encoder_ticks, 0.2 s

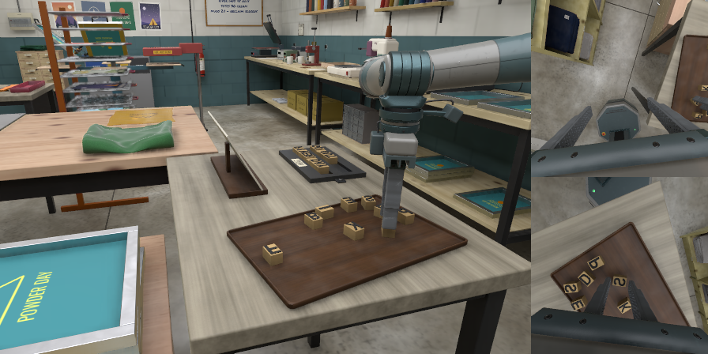R joints 53 73 -52 122 -98 98 97, 465 -432 41, -1 0 -100, 79 61 -1, 41. L joints 101 3 -82 85 -80 99 -96, 565 -98 219, 0 0 -100, 0 -100 0, 128. Torso joints 683. Base. Camera 1047 -86 361, -59 -72 -35, -77 64 -1
2651,2877,1458,3432,938,3158,3152,41,3192,2082,1112,3016,1136,3175,951,128,683,0,0,2048

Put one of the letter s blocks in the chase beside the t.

2636,2878,1452,3431,924,3141,3149,41,3192,2083,1112,3017,1136,3175,951,128,683,0,0,2048
